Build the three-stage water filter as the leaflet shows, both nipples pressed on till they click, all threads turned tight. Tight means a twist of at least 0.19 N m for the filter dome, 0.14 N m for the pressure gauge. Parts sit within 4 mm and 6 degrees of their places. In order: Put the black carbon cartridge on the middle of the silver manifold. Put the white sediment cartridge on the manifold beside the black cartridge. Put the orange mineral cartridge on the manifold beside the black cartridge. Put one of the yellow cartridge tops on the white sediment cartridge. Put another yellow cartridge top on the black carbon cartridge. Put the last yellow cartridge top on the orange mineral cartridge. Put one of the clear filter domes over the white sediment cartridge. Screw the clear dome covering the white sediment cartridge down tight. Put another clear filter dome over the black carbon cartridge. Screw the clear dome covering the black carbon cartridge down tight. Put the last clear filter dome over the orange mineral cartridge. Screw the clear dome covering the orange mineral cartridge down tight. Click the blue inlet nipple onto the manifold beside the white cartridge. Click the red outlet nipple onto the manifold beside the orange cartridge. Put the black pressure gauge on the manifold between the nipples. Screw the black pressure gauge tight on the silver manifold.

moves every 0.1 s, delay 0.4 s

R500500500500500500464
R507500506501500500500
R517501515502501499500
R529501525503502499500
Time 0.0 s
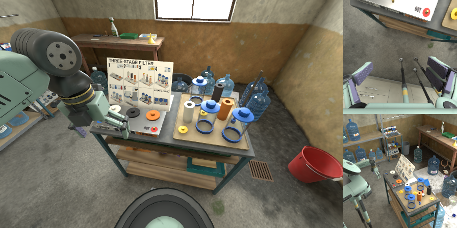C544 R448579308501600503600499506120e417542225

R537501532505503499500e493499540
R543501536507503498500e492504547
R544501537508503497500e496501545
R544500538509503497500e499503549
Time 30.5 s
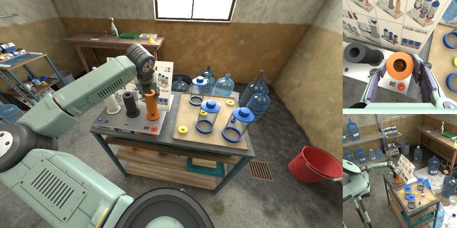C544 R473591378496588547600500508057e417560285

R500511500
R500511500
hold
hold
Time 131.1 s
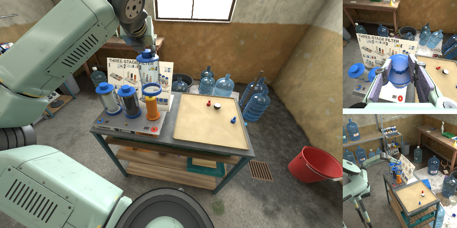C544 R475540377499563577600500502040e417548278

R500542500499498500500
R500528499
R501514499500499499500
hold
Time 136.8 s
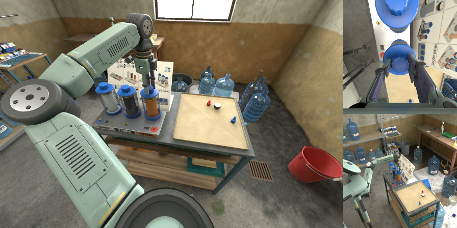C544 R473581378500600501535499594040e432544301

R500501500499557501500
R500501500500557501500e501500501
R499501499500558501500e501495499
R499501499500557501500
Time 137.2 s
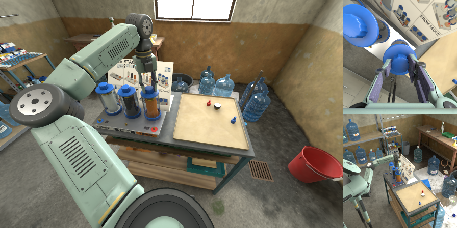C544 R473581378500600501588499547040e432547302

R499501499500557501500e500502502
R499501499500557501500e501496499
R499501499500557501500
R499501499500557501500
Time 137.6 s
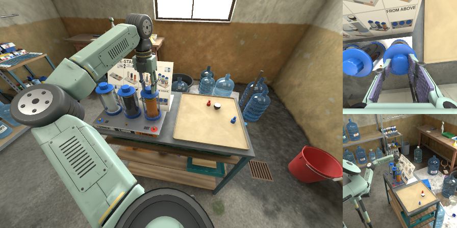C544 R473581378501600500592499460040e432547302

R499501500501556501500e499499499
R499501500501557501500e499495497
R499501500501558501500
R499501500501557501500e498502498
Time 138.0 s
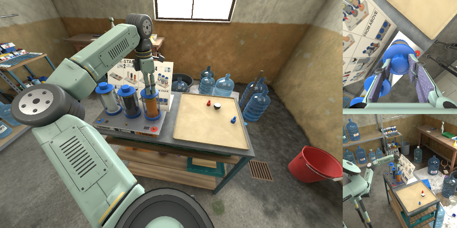C544 R473581378501600500534500406040e432547302

R499501500501556500500e499498497
R499501500501557500500
R499501500501557500500e498504500
R499501500500558500500e499498498
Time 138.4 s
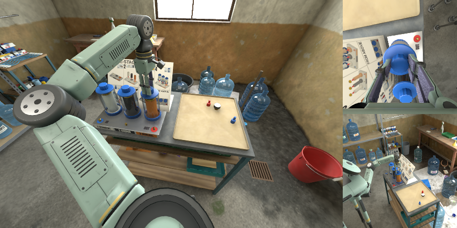C544 R473582378500600500456500410040e432548303

R499501500500555500500
R499501500500546500500
R499501501500535500500
R499501501500518500500
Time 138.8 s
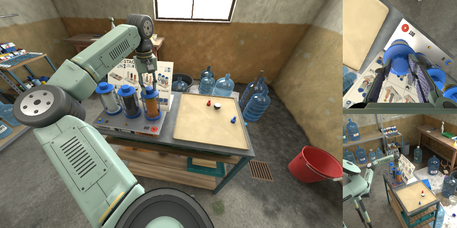C544 R473582378500600500408500460040e432548303

R499501501500507500500
hold
hold
R499501501500488500511
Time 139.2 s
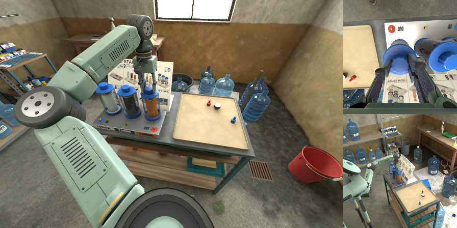C544 R473582378500600500404500528040e431549303

R499501501500475500500
R499501501500459500500
R500500500501448500500
R500499499501443500500e501485493
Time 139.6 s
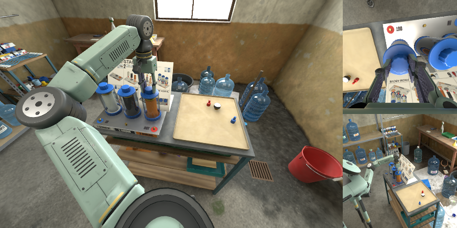C544 R473582378500600500405500530040e431550303

R501499499500442500500
R500499500500441500500
R500500501500442499500
R500500500501442499500
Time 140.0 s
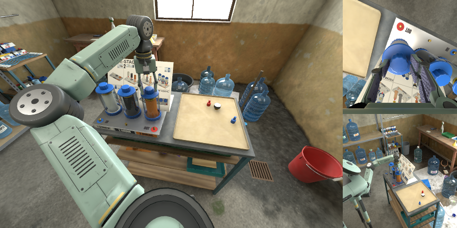C544 R472582378499600501405500470051e432547302

R500500500501441500500
R500500500500441500500e502494498
R500500500500442500500
R500501500500441499500e500502501
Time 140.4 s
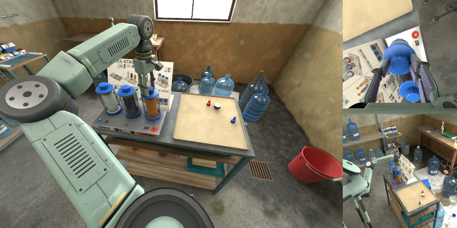C544 R472582378500600500456500410051e433541300

R500500499500441500500e499502501
R500500500500441500500e499503501
R500499500501442500500e500501501
R500500500501441500500
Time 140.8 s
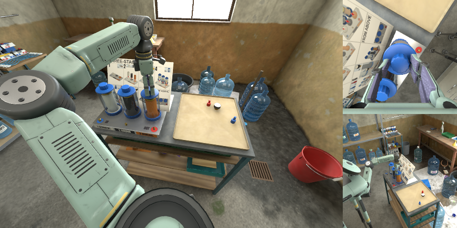C544 R473582378499600500536500407051e434538299

R500500500500441500500e500499500
R500500500500441500500e500500501
R500500500500442500500e500500500
R500500500500442500500e499503500
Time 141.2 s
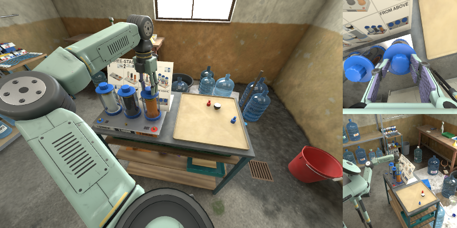C544 R472582378500600500593501463051e434538299

R500500500500441500500
R500501500500442500500e499503500
R500500500501442500500
R500500500501441500500e500498498
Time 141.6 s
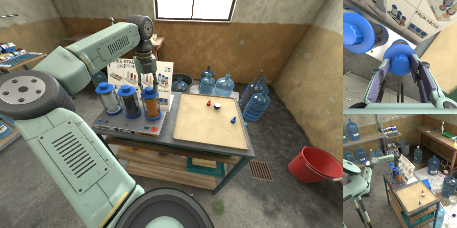C544 R472582378499600500590501543051e434538299

R500499500500442500500e499501500
R500500500500441499500
R500501500500443499500
R500500500500452500500
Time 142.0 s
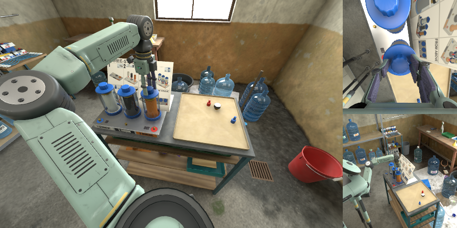C544 R473582378500600500530500596051e434538298

R501499500500468500485
R500500500500493500500e500501500
R500500500500517500500
R500500500500539500500
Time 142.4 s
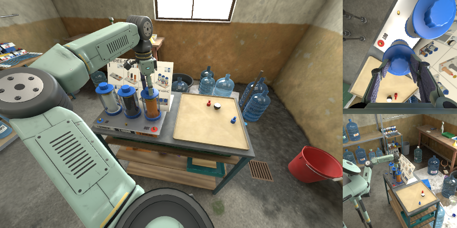C544 R472582378500600500452500588051e434536298

R500500500500552500500
R500500500500558500493
R500500500500559500500
R500500500500559500500
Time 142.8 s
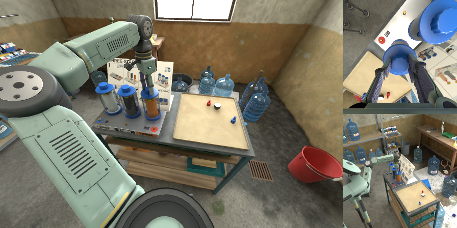C544 R473582378500600500445500584041e435535297

R500500500500559500500
R500500500500558500500
R500500500500558500500
R500500500500559500500
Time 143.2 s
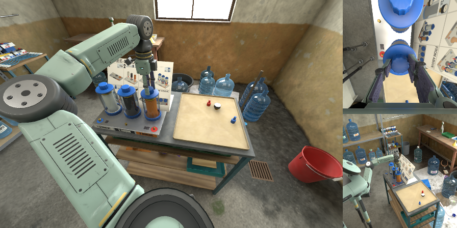C544 R473582378500600500529500596040e433541299

R500500500500560501500e499506503
R500500499500558501500e500500501
R500500499500558501500
R499500499500559501500e500503502
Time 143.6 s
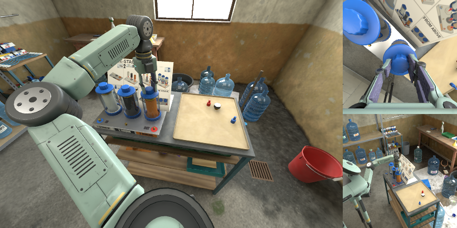C544 R473582378500600500585500553040e432546301

R499500499500558501500e501497500
R499500499500560501500
R499501499500560501500
R499501499500558501500e501496499
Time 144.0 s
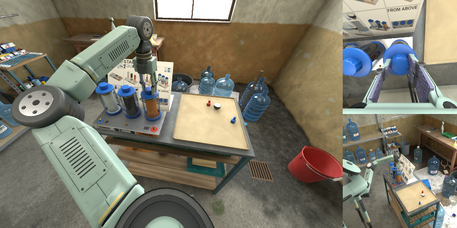C544 R473583378500600500593500463040e431548302

R499501500500558501500
R499501500500558501500
R499501500500559501500e500496498
R499501500501559501500
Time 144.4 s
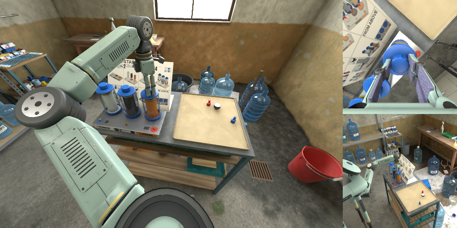C544 R473583378500600500534500406040e431549303

R498501500501559501500
R499501500500559500500e499500499
R499501500500558500500e500494497
R499501500500559500500
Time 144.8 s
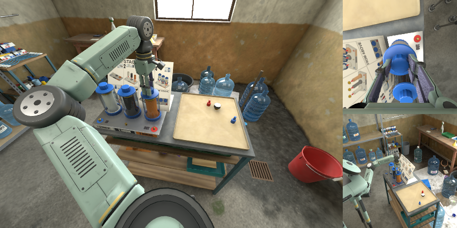C544 R473583378500600500464500407040e432548303

R499501501500558500500
R499501501500547500500
R499501501500534500500
R499500501500518500500
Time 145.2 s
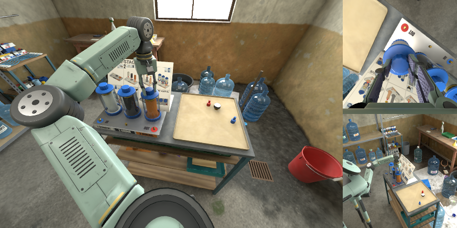C544 R473583378500600500404500474040e431548302

R499500501500507500500
hold
hold
R499500501500489500511
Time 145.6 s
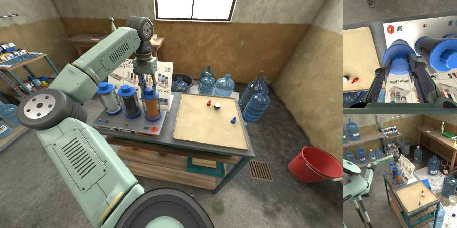C544 R473583378500600500406500533040e431551303

R499500501500476500500
R500500500500461500500
R501500500500451500500
R500500500500445500500
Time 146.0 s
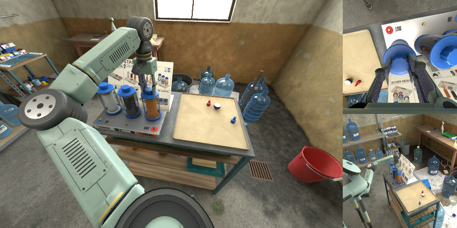C544 R473583378500600500406500535041e431551303

R499500500500444500500
R500500500501444500500
R501500500501445500500
R501500500500444500500
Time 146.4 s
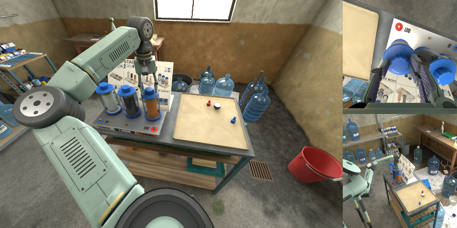C544 R473583378500600500401500488051e431549302

R500500500500444500500e504485494
R499500500500445500500
R499500500501445500500
R500500500501445499500e499499499
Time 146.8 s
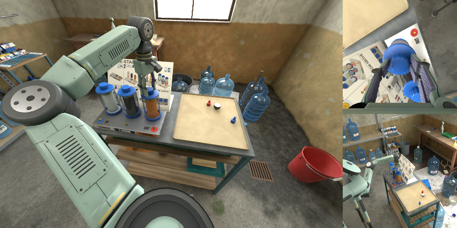C544 R473583378499600501446500416051e432544301

R500500500500446499500
R500500500500444499500e499502501
R500499500500444500500e500500500
R501500499500445500500
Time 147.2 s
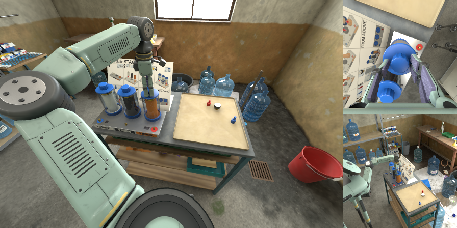C544 R472583378499600500521501402051e434538299

R500500500500445500500e500501500
R500500500500445500500
R500501500500444500500e500500500
R500500500500444500500e499502501
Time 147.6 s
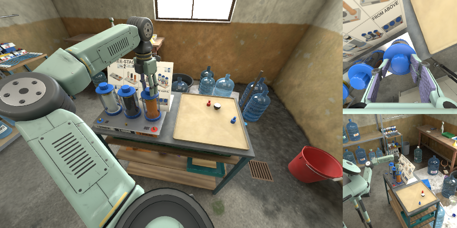C544 R473583378500600500584500446051e433539299

R500500500500445500500
R500500500500445500500e499503501
R500499500500445500500
R500501500500444500500e500500499
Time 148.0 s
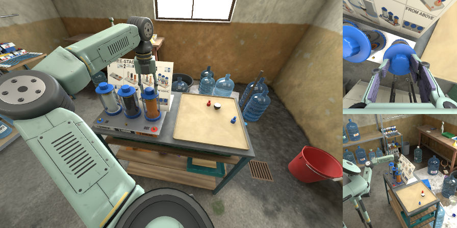C544 R473583378500600500598500521051e434538298

R499500500500446500500e499502500
R500500500500456500500
R500500500500468500485
R500499500500493500500
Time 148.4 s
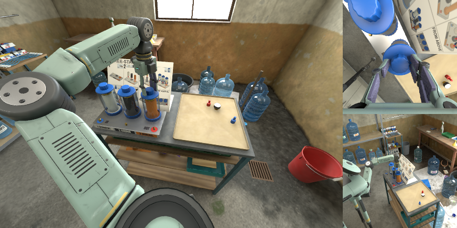C544 R473583378500600500555500584051e433539299

R500500500500516500500
R500501500500537500500e496513504
R500501500500549500492
R500501500500556500500
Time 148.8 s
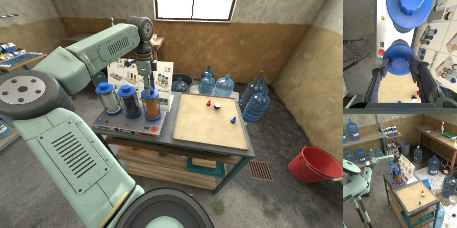C544 R473583378500600500503500600048e434538298

R500501500500555500500
R500501499500555500504
R500501499500556500500
R500501499500557500500
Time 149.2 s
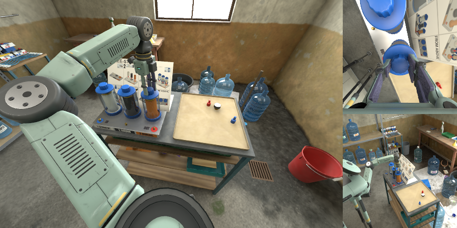C544 R472583378500600500554500584041e433541300

R500501499499555501500
R500501499499555501500e500501500
R499501499499556501500
R499501499500556501500
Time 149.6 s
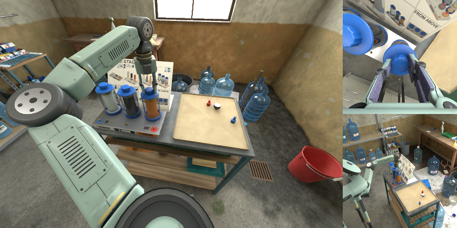C544 R473583378500600500598500521040e432546301

R499501499500556501500e500499500
R499501499500556501500e500493497
R499501499500555501500
R498501499500555501500e499502500
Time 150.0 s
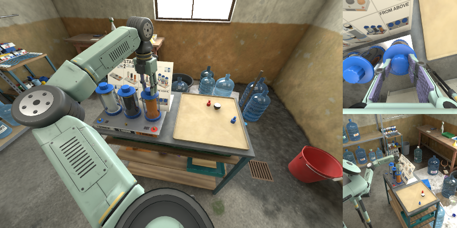C544 R473583378500600500589500455040e431548302

R498501500500556501500e500497498
R498501500500555501500
R498501500500556501500
R498501500500555501500e499500498
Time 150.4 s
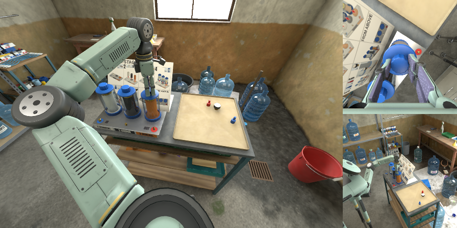C544 R473584378500600500522500402040e431548302

R498501500500555501500e500495497
R498501500500556501500
R498501501500555501500
R499501501500556501500e500498499
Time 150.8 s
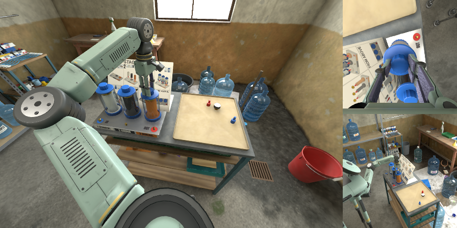C544 R473584378500600500447500415040e431549303

R499501501500554501500
R499500501500545501500
R499500500500535500500
R499501500500521500500
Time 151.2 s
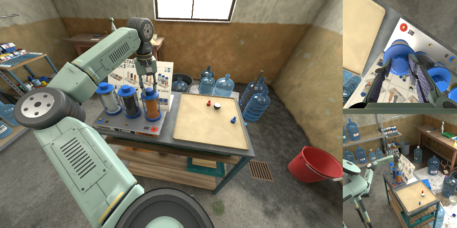C544 R473584378500600500405500468040e431550303

R499501500
hold
hold
R499501500500503500525
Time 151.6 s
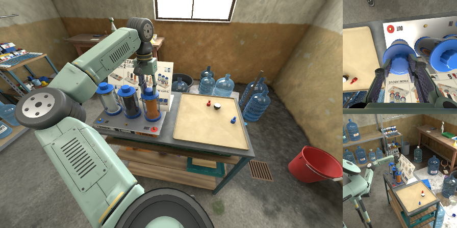C544 R473584378500600500405500531041e431550303

hold
hold
hold
hold
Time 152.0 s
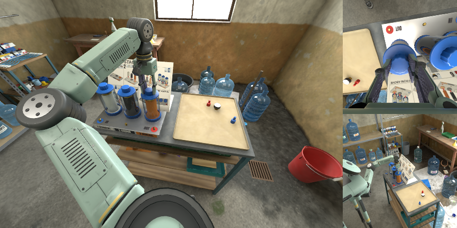C544 R473584378500600500406500534041e431550303

hold
R500499500500495500500e501495498
R500499500500485500500
R500499500500471500500
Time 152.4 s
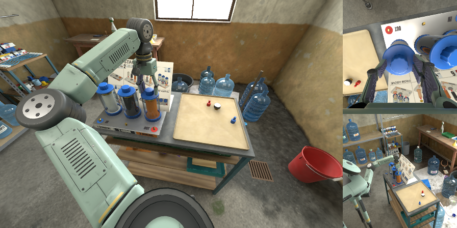C544 R472584378500600500407500536066e431551303

R500499500500458500500
R500498500500450500500
R500498500500447500500
R500498500501448500500
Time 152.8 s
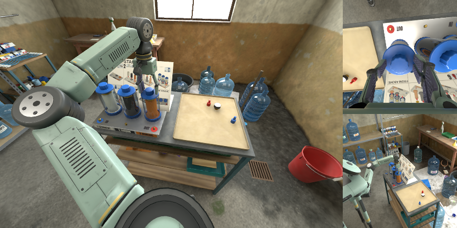C544 R472583378500600500403500523066e431549302

R500498500501447500500
R500498500500446500500
R500497500500446500500
R500498500500447500500
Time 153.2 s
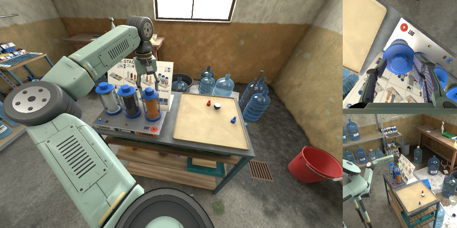C544 R472583378500600500410500456066e432545301

R500498500501447500500e501495498
R500498500501446500500
R500498500500448499500e500499500
R500498500500453499500e499503502
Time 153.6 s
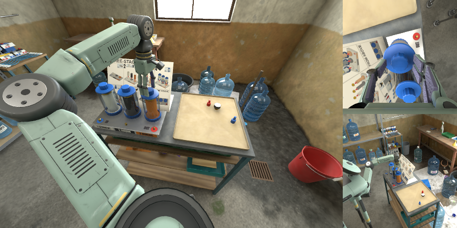C544 R473582378499600500456500410066e433540299

R500499500500463500500
R500500500500475500500
hold
hold
